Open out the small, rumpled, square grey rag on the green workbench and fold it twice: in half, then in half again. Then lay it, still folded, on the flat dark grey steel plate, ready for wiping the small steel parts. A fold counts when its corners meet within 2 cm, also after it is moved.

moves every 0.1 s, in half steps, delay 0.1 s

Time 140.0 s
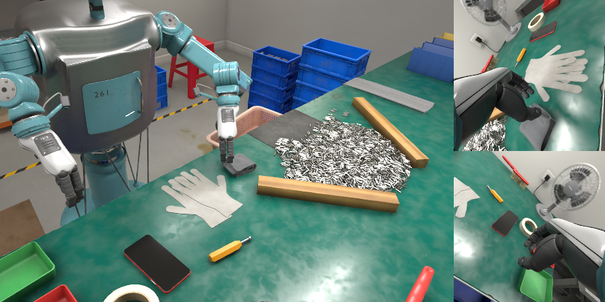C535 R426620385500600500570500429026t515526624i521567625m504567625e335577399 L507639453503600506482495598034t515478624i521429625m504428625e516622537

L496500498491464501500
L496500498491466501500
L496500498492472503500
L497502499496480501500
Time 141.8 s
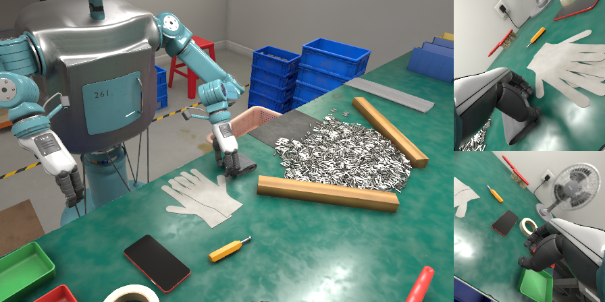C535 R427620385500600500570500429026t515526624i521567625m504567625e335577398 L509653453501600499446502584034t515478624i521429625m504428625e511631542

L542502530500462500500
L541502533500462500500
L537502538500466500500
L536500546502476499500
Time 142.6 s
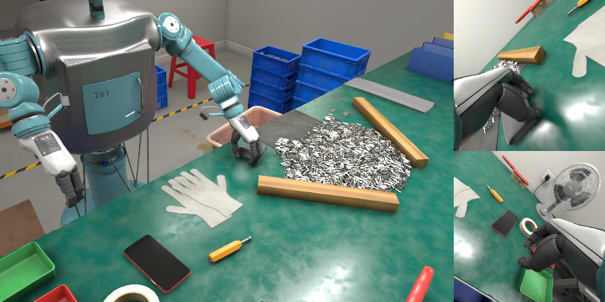C535 R427620385500600500570500429026t515526624i521567625m504567625e335577399 L525654472501600499418502557034t515478624i521429625m504428625e512630558

L525500563m500501500e509472571
L525500563500504500500
L526498564500512500500
L528498563501516502500
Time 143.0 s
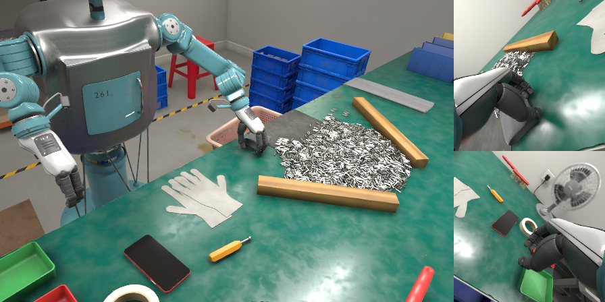C535 R427620385500600500570500429026t515526624i521567625m504567625e335577398 L531654485501600499419502559034t515478624i521429625m504429625e513623574

L530498562501518502500
L531498561500520500500m500499500
L534498559500520500500
L541500557500518500500
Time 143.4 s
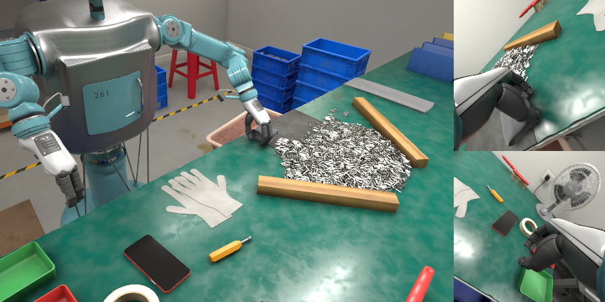C535 R427620385500600500570500429026t515526624i521567625m504567625e335577398 L536653497501600499427501568034t515478624i521429625m504429625e513612587

L544500555500516500500
L543500553500514500500
L543500550500514500500
L543500546500514500500
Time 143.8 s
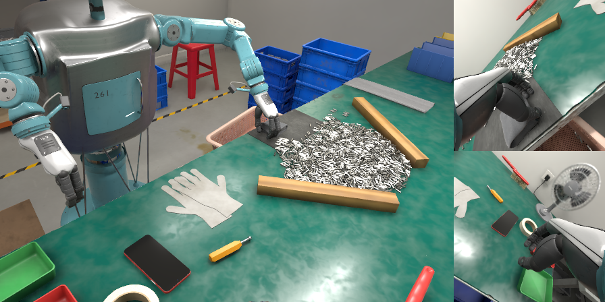C535 R426620385500600500570500429026t515526624i521567625m504567625e335577398 L546653510501600499437501577034t515478624i521429625m504428625e512586599

L539500541500512500500
L523492523500508500500
L499484498500504500500
L481466482e497496502
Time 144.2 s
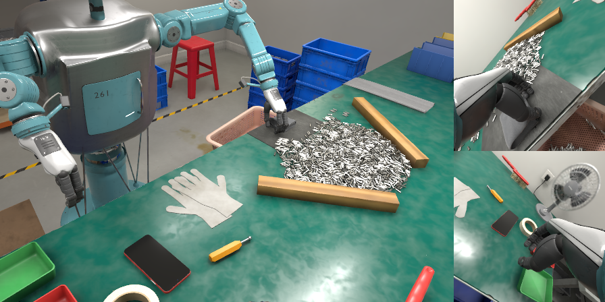C535 R427620385500600500570500429026t515526624i521567625m504567625e335577398 L552652517501600499443501582034t515478624i521429625m504428625e512575598

L477442477e497480499
L478424478e494462499
L477418480
L481426482
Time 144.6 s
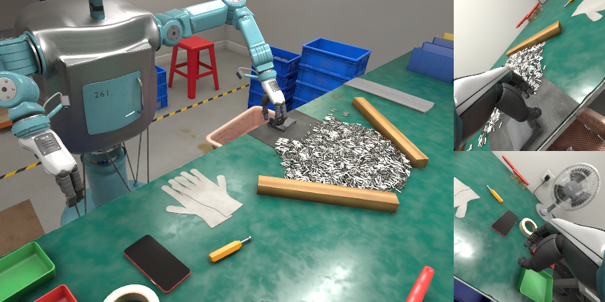C535 R427620385500600500570500429026t515526624i521567625m504567625e335577399 L548642513501600499443502582034t515478624i521429625m504428625e511571599

L487442484
L492464491
hold
L500496500
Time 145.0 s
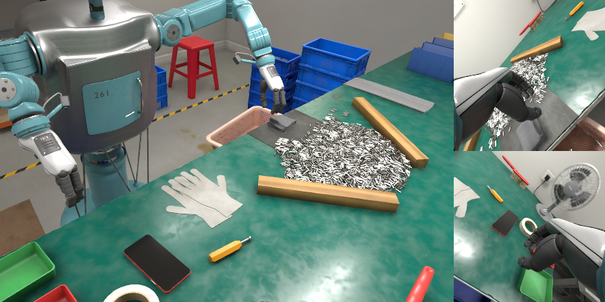C535 R426620385500600500570500429026t515526624i521567625m504567625e335577398 L545629510501600499443501582034t515478624i521429625m504428625e510566598

hold
hold
hold
hold
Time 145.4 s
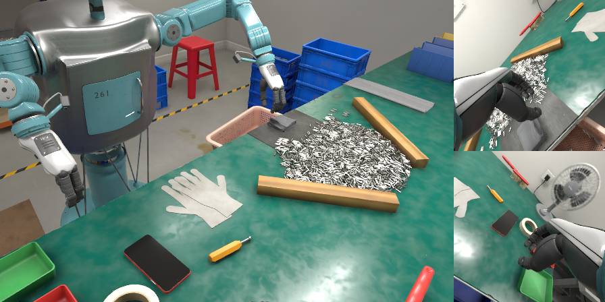C535 R427620385500600500570500429026t515526624i521567625m504567625e335577398 L545629510501600499443501582034t515478624i521429625m504428625e510566598

hold
hold
hold
hold
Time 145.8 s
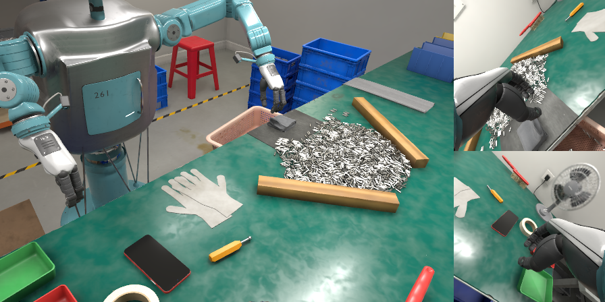C535 R426620385500600500570500429026t515526624i521567625m504567625e335577398 L545629510501600499443501582034t515478624i521429625m504428625e510566598

hold
hold
hold
hold
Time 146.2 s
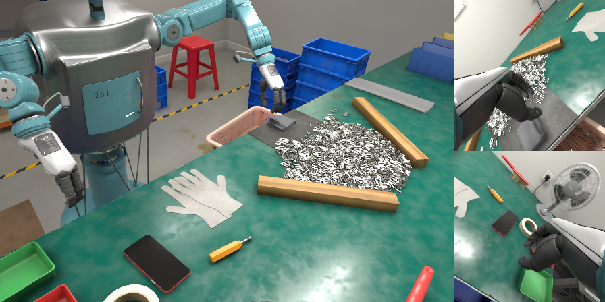C535 R426620385500600500570500429026t515526624i521567625m504567625e335577398 L545629510501600499443501582034t515478624i521429625m504428625e510566598

done
